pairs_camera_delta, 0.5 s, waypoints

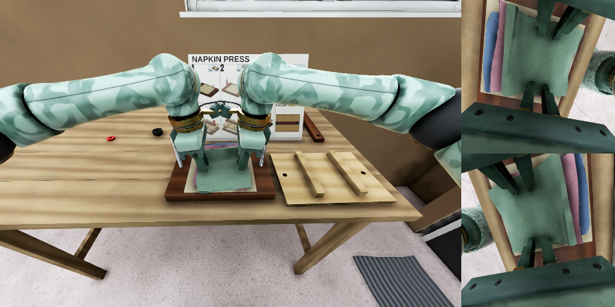R 30 25 415, -13 75 65, -2 -66 75, 14. L -71 30 410, 14 75 65, 3 65 -76, 15. Base. Head -3 41. Camera 359, 0 -75 -66

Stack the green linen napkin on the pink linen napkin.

R: position x=+0 y=+4 z=+4 | L: position x=+0 y=+4 z=+4 grip=-4 | base forward=+0 left=+0 turn_left=+0.0
